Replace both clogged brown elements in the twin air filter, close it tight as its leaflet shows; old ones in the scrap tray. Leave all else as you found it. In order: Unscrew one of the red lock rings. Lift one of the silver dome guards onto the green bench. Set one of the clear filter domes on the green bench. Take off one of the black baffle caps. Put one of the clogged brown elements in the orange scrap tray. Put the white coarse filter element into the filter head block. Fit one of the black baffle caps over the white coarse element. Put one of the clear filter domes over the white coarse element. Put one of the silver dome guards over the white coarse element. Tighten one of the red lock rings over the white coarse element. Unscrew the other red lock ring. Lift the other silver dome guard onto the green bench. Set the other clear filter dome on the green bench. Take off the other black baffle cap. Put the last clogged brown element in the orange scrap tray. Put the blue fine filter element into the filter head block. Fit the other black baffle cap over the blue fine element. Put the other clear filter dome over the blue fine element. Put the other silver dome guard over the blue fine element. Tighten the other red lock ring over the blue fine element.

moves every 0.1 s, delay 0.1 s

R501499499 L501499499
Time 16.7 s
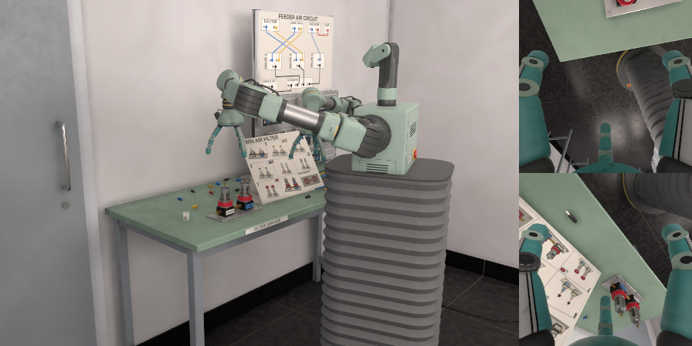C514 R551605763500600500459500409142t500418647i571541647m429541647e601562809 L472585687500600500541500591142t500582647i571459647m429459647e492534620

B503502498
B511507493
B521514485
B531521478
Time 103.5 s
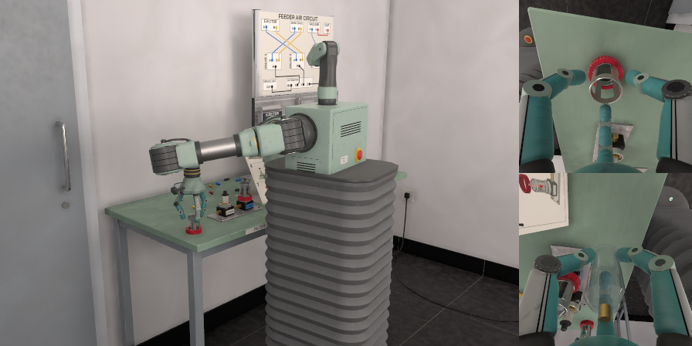C514 R512630747500600500540500408032t500477646i521512646m479512646e558570800 L437645679500600500401500511058t500537647i532482646m468481647e429576609

R459459479i483490492m516491492
R446477472
R438489468
R436497466t500511495i486491493m513492494
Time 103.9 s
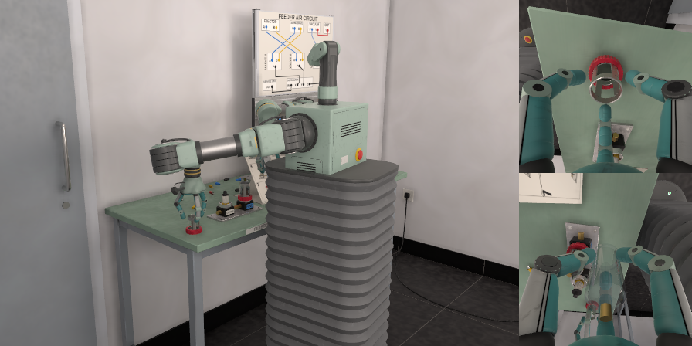C514 R502615742500600500540500408031t500477646i521512646m479512646e545561796 L437645679500600500401500511058t500537647i532482646m468481647e429576610

R435500466t500509497i488492495m510494496
R435502467t500510496m511493495
R437505468t500511496i486491494m513492494
R445516472t500513495i484490492m515492493
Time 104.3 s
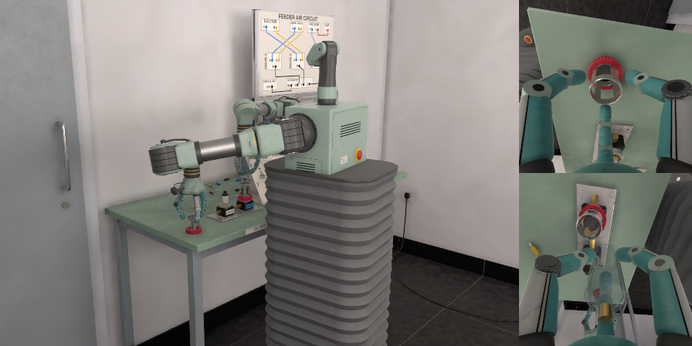C514 R480615731501600500540500408032t500477647i521512647m479512646e526560784 L437645679500600500401500511058t500537647i532482646m468481647e429576609

R456527477t500513494m516491492
R472532485
R486529493i483490492
R496519498
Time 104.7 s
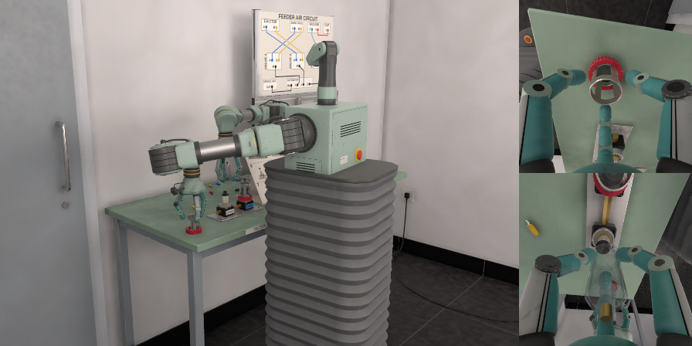C514 R464623723501600500540500408031t500477646i521512647m479512646e513565772 L437645679500600500401500511058t500537647i532482646m468481647e429576610

Rt500509497i488493495m510494496
hold
Lt500496500i497502500m504502500
Rm511494495 Lt500495500i496502500m505503500
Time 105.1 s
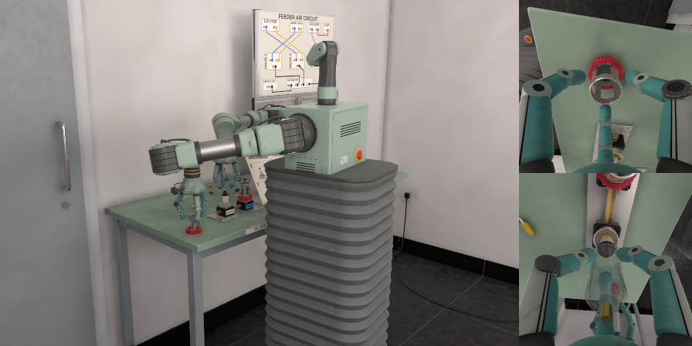C514 R463626723500600500540500408032t500477647i521512647m479512646e513567772 L437645679500600500401500511058t500537647i532482646m468481647e429576610

L501499500t500495500
Lt500495500i496502500m505503500
Lt500495500i496502500m505503500
Lt500495500
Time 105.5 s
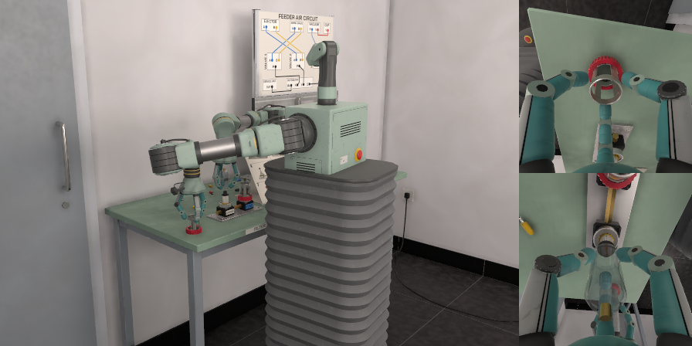C514 R463626722500600500540500408032t500477647i521512647m479512646e513567772 L437645679500600500401500511047t500531647i528484646m473484647e429576609

Lt500495500i496502500m505503500
Lt500498500m505503500
Li499500500m502501499
Lt500488495i487508494m515509493
Lt500477490i474515486m527516484
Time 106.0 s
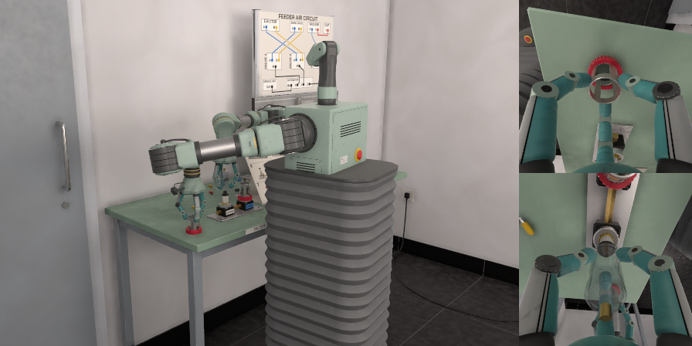C514 R463626723500600500540500408032t500477647i521512647m479512646e513567772 L437645679500600500401500511039t500527647i525486647m477486647e429576609

Lt500471485i466520478m534520476
hold
Li468519479
hold
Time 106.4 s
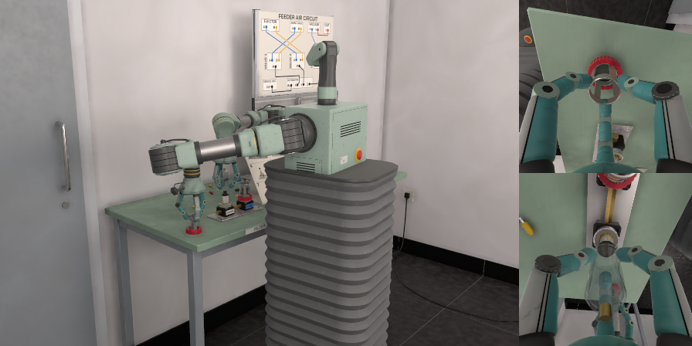C514 R463626723500600500540500408032t500477647i521512647m479512646e513567772 L437645679500600500401500511035t500525646i523486646m478487646e429576609

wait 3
R502499500
hold
hold
R502503501
R502508501
R502514501
R502518501
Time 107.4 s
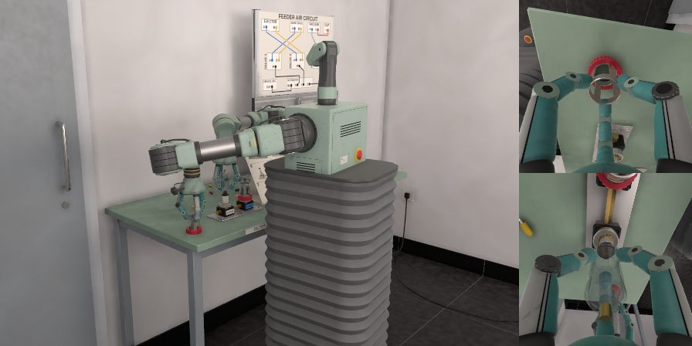C514 R463629723500600500540500408032t500477647i521512647m479512646e513568772 L437645679500600500401500511035t500525646i523486646m478487646e429576609

R502520500
R502521500
R502520500
R502518500
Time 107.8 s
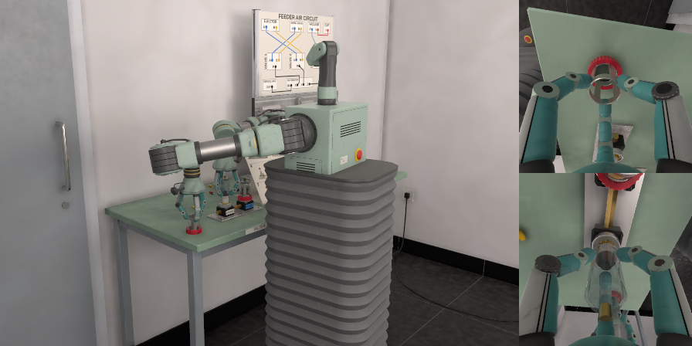C514 R463636723500600500540500408032t500477647i521512647m479512646e514573772 L437645679500600500401500511035t500525646i523486646m478487646e429576609

R501515500
R501511500
R501507500
R500502501
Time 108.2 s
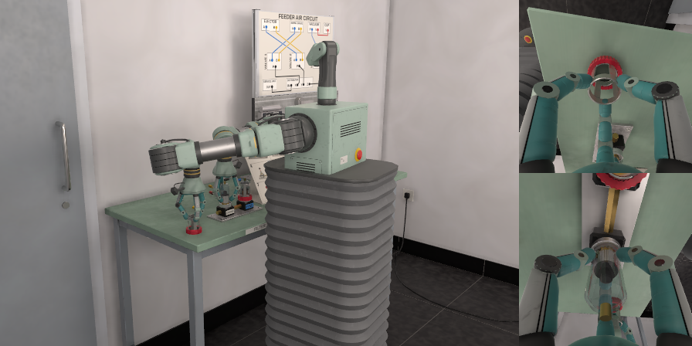C514 R463640723500600500540500408032t500477647i521512647m479512646e514576771 L437645679500600500401500511035t500525646i523486646m478487646e429576609

R500500499
R500500498
R502500497t500511496i487491494m512492495
R504500498t500512495i485490493m513492494
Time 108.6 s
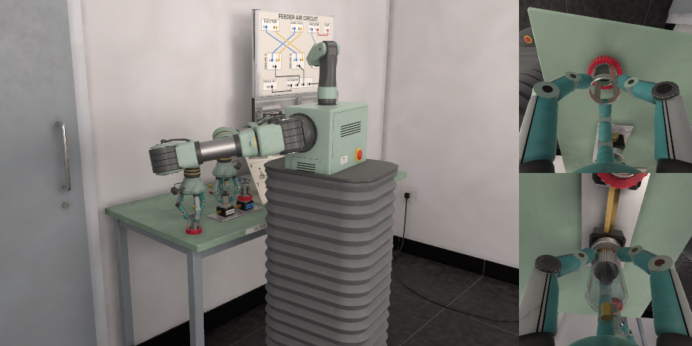C514 R463640723500600500540500408031t500477647i521512647m479512646e514576771 L437645679500600500401500511035t500525646i523486646m478487646e429576609

R505500500t500514494i483489491m515491493
R505500502
R503500503i484490492
R501499504t500512495i487492493m513493494
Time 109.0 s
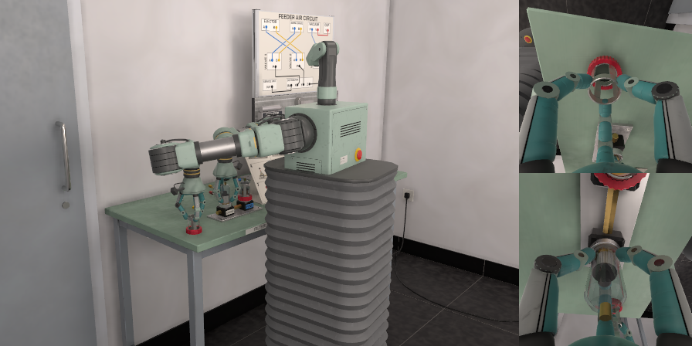C514 R463641723500600500540500408031t500477647i520511646m479512646e514576771 L437645679500600500401500511035t500525646i523486646m478487646e429576609

R499499503t500513494i485490492m515492493
R498499501t500512495i487491493m513493494
R499500500t500512495i485490493m515491493
R501501499t500513495i484489492m515491493
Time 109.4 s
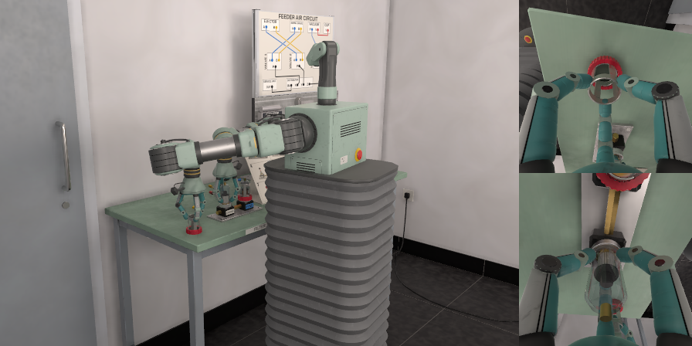C514 R463641723500600500540500408031t500477646i520512646m479512646e514576771 L437645679500600500401500511035t500525646i523486646m478487646e429576610

hold
R502501499
Rt500511495i486490493m513492494
Rt500509497i489492495m510494496
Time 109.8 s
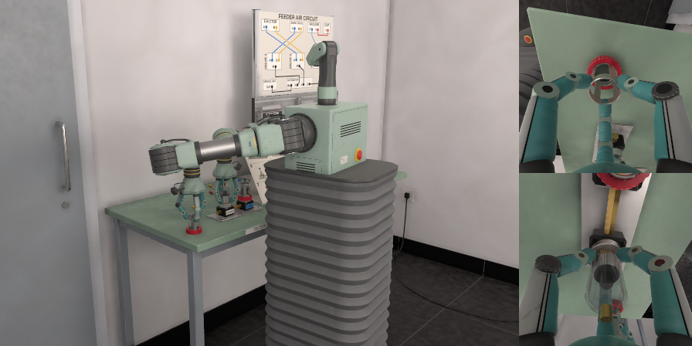C514 R463641723500600500540500408031t500477646i521512646m479512646e514577771 L437645679500600500401500511035t500525646i523486646m478487646e429576610

Rt500510496i488492494m511493495
Rt500511495i486491493m513492494
Rt500506498i493495497m507496497
Rt500501500i500500501m501500500
Rt500499500i501501500m499501500
Rt500497500i502501500m498502500
Rt500496500i503502500m497502500
Rt500494500i505503500m495503500
Rm496502500
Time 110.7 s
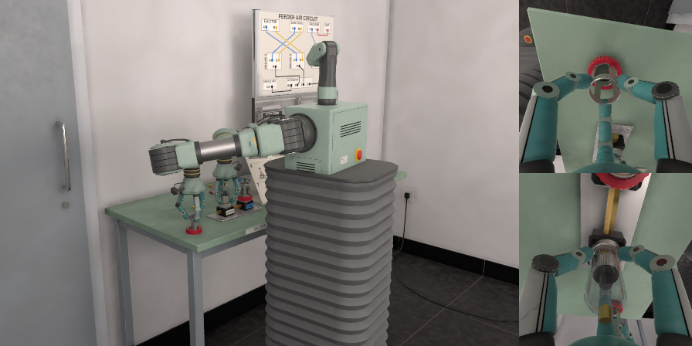C514 R463642723500600500540500408039t500472647i524513647m476514646e514577771 L437645679500600500401500511035t500525646i523486646m478487646e429576609

hold
hold
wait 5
R502495501t500497500i503502500m497501501
R502488501
